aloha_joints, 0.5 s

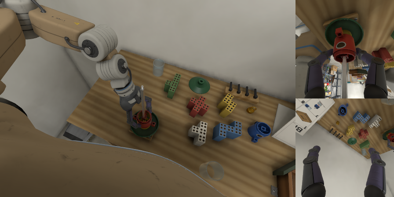R joints 144 47 -122 104 -69 31 18, 424 -302 370, 26 22 -94, -65 76 0, 126, tips 0 -74 146, 0 74 147. L joints 82 39 -103 125 -53 -7 -23, 258 119 94, -10 -43 -90, 98 -22 -1, 52, tips 0 34 146, 0 -34 146. Torso joints 563. Base. Head 23 60. Camera 79 26 595, 46 20 -87, 39 -92 0
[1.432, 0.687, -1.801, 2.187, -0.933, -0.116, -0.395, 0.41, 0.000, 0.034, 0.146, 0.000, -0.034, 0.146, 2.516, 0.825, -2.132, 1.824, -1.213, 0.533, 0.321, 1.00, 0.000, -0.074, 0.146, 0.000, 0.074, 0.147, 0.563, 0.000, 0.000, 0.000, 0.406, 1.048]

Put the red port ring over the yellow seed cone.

[1.369, 0.673, -1.838, 2.126, -0.885, -0.165, -0.475, 0.29, 0.000, 0.013, 0.140, 0.000, -0.002, 0.137, 2.516, 0.823, -2.132, 1.821, -1.213, 0.534, 0.320, 1.00, 0.000, -0.074, 0.146, 0.000, 0.074, 0.147, 0.563, 0.000, 0.000, 0.000, 0.406, 1.047]
